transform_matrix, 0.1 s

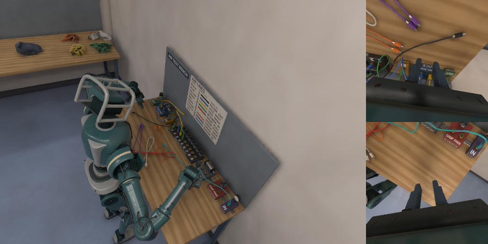R 314 -416 287, 21 19 -96, 68 -73 0, 27. L 389 380 167, 29 -1 -96, 4 100 0, 27. Base. Camera -135 -843 1344, 44 56 -70, 85 -51 13
right matrix: 0.705 0.678 0.207 0.314 0.651 -0.735 0.192 -0.416 0.282 0.000 -0.959 0.287; gripper: 0.027
left matrix: -0.955 0.040 0.293 0.389 0.039 0.999 -0.009 0.380 -0.293 0.003 -0.956 0.167; gripper: 0.027
base: 0.000 0.000 0.000

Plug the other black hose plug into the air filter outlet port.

right matrix: 0.705 0.678 0.207 0.314 0.650 -0.735 0.192 -0.416 0.282 0.000 -0.959 0.287
left matrix: -0.924 -0.186 0.334 0.394 -0.174 0.983 0.066 0.381 -0.341 0.003 -0.940 0.155
